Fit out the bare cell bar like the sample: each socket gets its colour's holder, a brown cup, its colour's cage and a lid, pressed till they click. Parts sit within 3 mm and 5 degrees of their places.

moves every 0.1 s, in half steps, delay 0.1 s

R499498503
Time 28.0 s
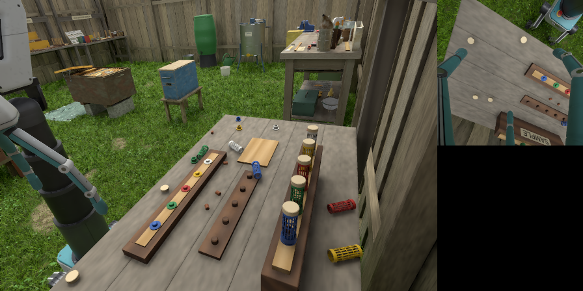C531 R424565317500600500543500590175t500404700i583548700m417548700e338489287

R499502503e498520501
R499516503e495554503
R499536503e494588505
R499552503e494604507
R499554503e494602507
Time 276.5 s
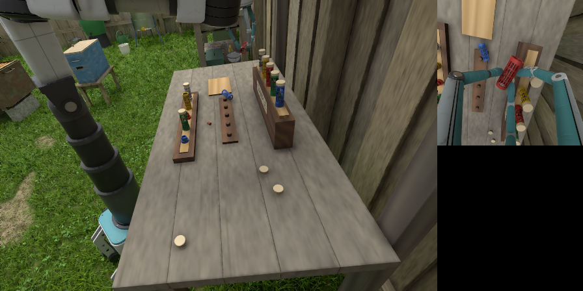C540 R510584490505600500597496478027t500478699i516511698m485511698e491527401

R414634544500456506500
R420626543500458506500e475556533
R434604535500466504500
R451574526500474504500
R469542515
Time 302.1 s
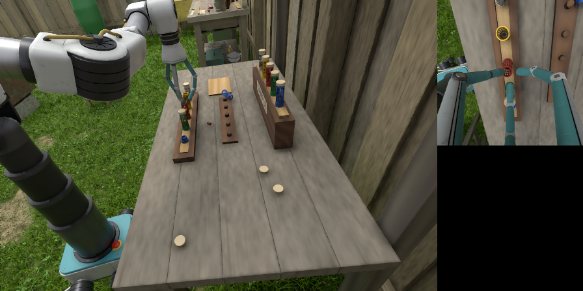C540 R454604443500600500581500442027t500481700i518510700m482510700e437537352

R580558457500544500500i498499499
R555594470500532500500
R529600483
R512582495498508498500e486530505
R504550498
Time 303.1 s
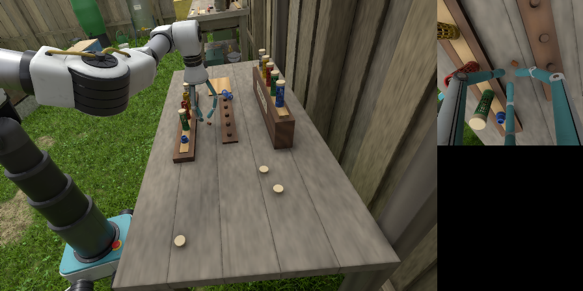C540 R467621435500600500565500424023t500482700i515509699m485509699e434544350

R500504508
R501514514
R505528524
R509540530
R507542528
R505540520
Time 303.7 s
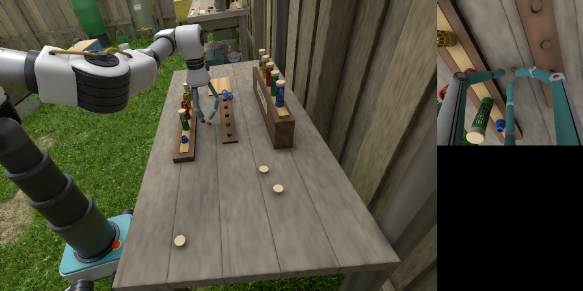C540 R469627439500600499565500424023t500482700i515509699m485509699e432545356

R501530512
R500520506502502498500t500504500i498499500m502499500
R498510502t500506500i496497500m504498500
Rt500506499
R498502500500500500500t500505500i496498500m504498500
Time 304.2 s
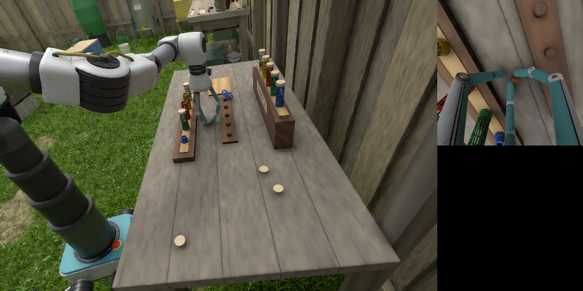C540 R469631441500600500564500423014t500487700i512507699m488507699e431547357

Rt500504500i496498500m504498500
hold
Rt500503498i496498498m504498498
Ri495498498m505498498
hold
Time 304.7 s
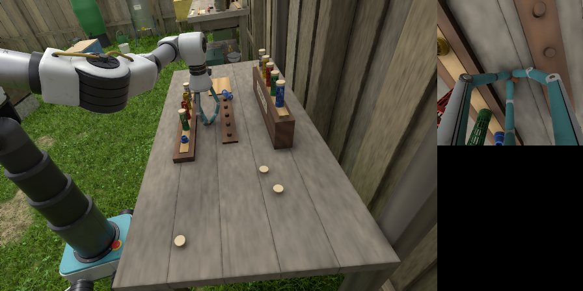C540 R469631441500600500564500424007t500493698i511505699m489505699e431547358

R496496500
R496486498502500500500m504499499
R493464488512504505500
R487438473524508507500e524498409
R478412451541514516500e524506349
R471392431555520522500
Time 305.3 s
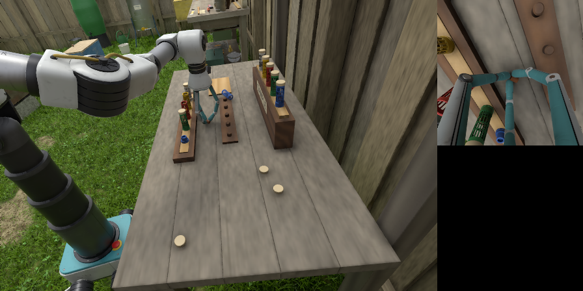C540 R468626439498600507563507422007t500493698i510504699m489505699e434547346

R466384416567522529500
R462388410573524533500
R460418408575522535500
R460456410574522539500
R460502412572520541500
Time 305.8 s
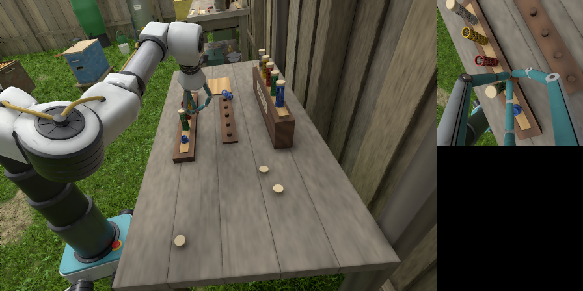C540 R460606426484585551546552428007t500493698i510504699m489505699e427555305

R462536414572518543500
R464556416568516543500
R467564423564514543500
R473552439553512534500
R480538457539508526500
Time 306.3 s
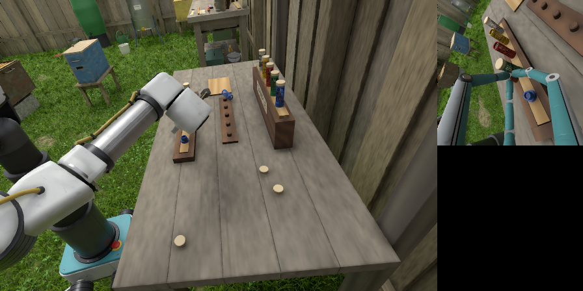C540 R452611412473547584519588457007t500493698i510504699m489505699e406567286

R487520475
R492510490512502507500
hold
R496500500
hold
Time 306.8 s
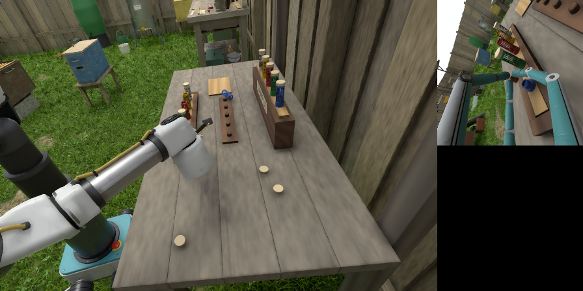C540 R450614408472532590510595469007t500493698i510504699m489505699e402570285

hold
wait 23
R498506502498500504500
R500514502498500506500
R500520502498500506500
R500522502
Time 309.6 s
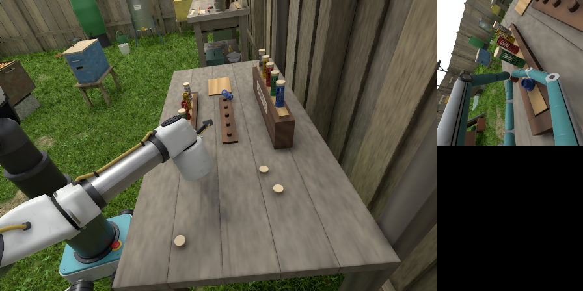C540 R450616408472533590508595468007t500493698i510504699m489505699e402571286

R498520502
R498516500500500502500
R498510498
R500504496
R500502494
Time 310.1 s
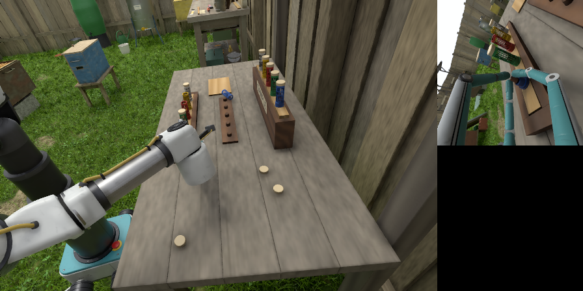C540 R451619408471532590506595468007t500493698i510504699m489505699e402572287

R500500494
hold
hold
Rt500497501i499501499m502501499
R498498500t500491501i504504500m497504500
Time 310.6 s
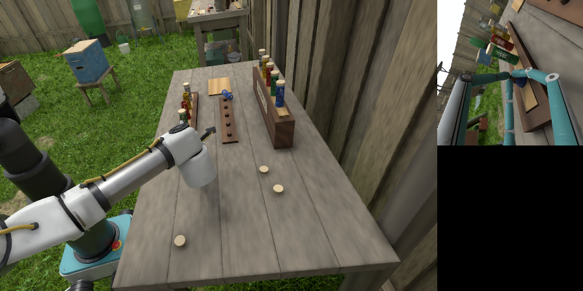C540 R451619407471532590506595468007t500493698i510504699m489505699e402572287

Rt500488502i507506501m494505501
Rt500490501m493505501
hold
Rm498501500
hold
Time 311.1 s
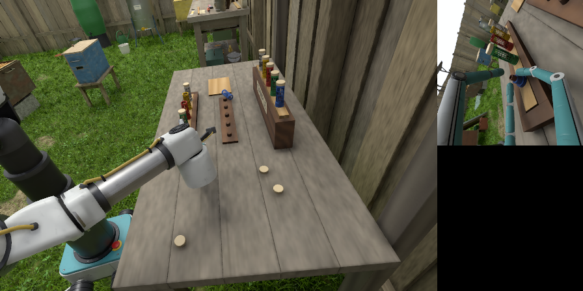C540 R451620407471532590506595468028t500479699i517510700m482510700e402572287

R498496502498500498500
R498490502494498492500
R498480502491494482500e513478483
R498468504483488465500
R496460506474480449500t500503500i497498500m502499500
R496462506469472437500t500505500i495497500m504497500
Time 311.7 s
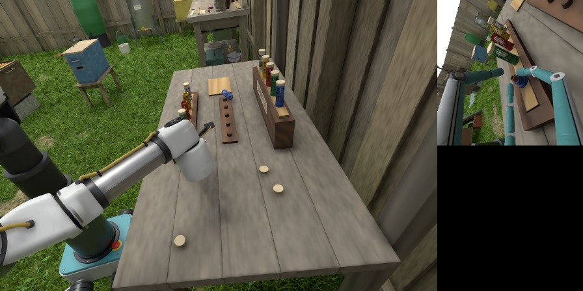C540 R451617407472540587518591463028t500479699i517510700m482510700e405567284

R496468508463466430500t500505500m504497500
R498478508461460430500t500505500i495497500m504498500
R498482510459456432500t500505500i495497500m504498500
R498484510459452436500t500505500i495497500m504498500
R495486512457448438500t500505500i495497500m504498500
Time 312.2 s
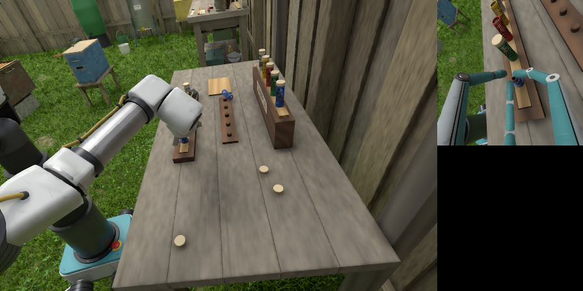C540 R451615407478571566564562454011t500488699i509505700m488507699e414559286

R495486512456444444500t500505500i495497500m504498500
R495488512454440448500t500505500i495497500m504498500
R497488512452438452500t500505500m504497500
R495490512450436456500m504497500
R495492512448434462500t500502499m502499499
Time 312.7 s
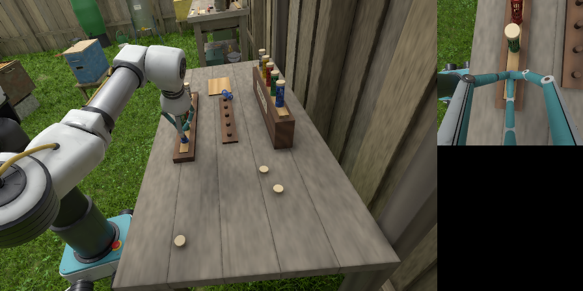C540 R451614406488593535594522474000t500494700i505503701m493504700e425554299

R495492512449436468500t500506497i492495496m507496497
R498494510455446476500
R498494508467460485500t500506498
R498496506478476491500
hold
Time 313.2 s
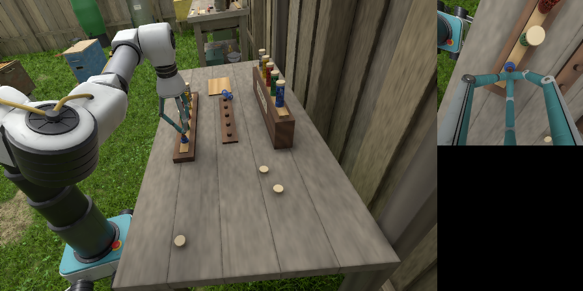C540 R452614406499600503600501507000t500495699i504503700m494503700e433548315

hold
hold
hold
R492502506
R488506511t500505498i493496497
R487516513
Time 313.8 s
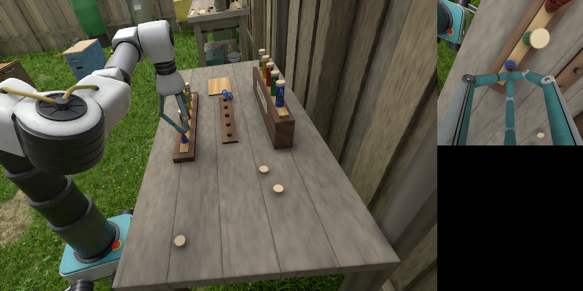C540 R452614406500600500599500510000t500495699i504503700m494503700e434548317

R491524512e498506504
R494530506
R496532504
R498530502
R496532500t500506498i492495497m508496497
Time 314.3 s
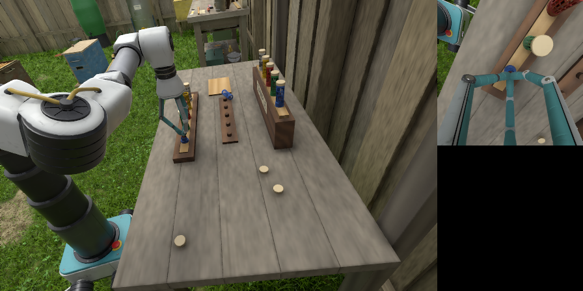C540 R451618408500600500599500510000t500495699i503503699m494503699e433549318

R496532500t500509497i489493496m512494495
R496532500t500510497
hold
Ri488492496
hold
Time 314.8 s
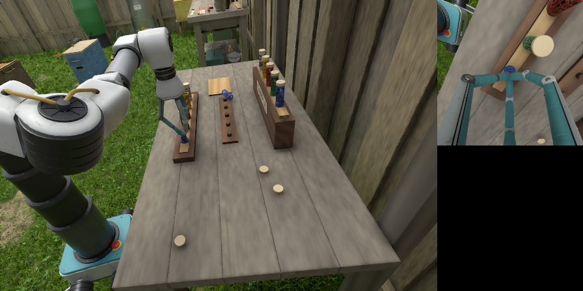C540 R451618408501600500599499510000t500495699i502503698m493502699e433549319

hold
R496514500t500508498i491493498m511496497
R496500500t500500499i499498499m503500498
R496498500t500492500i509503501m495504500
Rt500489501i512505502m493506501
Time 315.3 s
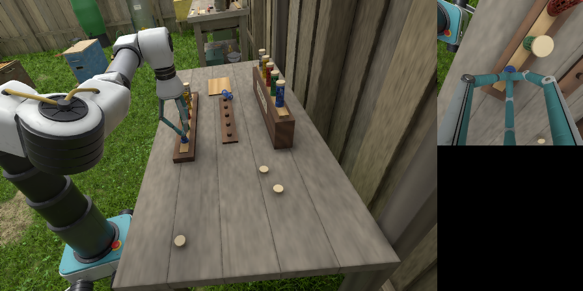C540 R451618408500600500599500510000t500494699i503503698m493503698e433549319

Ri513506502m494505501
R496494500i514507503
R498488500i506503501
R498478494500498500500i500500501
R499470474500492500500i498499500
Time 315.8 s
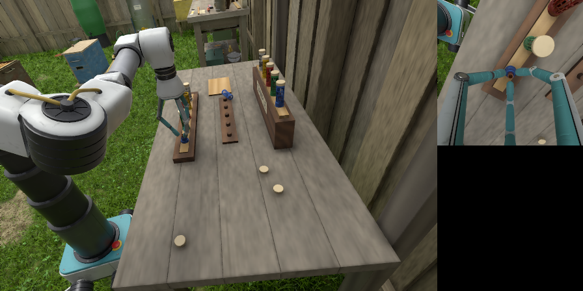C540 R451618408500600500599500510022t500484700i517509700m486508699e433549318

R502468444500484500500t500497500i501500500m497502500
R506478404500472500500t500491500i506504500m492504500
R510492366500462500500i506504500m493504500e477468371
R511504342500454500500e464464350
R511510332500450500500e453460344
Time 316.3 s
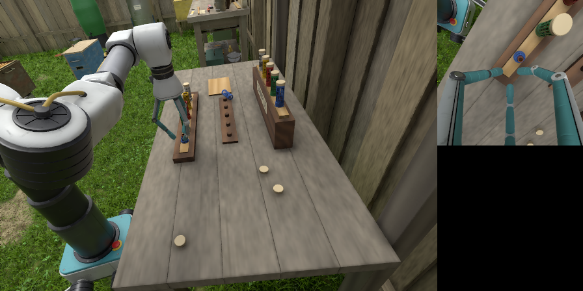C540 R452614393500600500597500525036t500475700i521512700m479512699e431544300

R509512328500450500500e442458347
R511512328498450500500e434454355
R511512328498450500500e426450361
R511512328498450500500e421446371
R511512328498450500500e415444378
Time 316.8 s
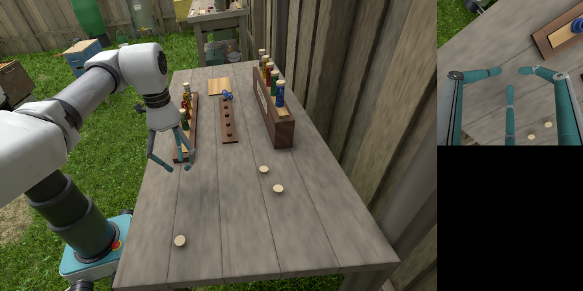C540 R454616359500600500583500556037t500475700i521513700m478512699e418535272

R511512328500450500500e413442390
R511512330500450500500
R511512338500452500500
R508508368498460500500
R506504404498470500500
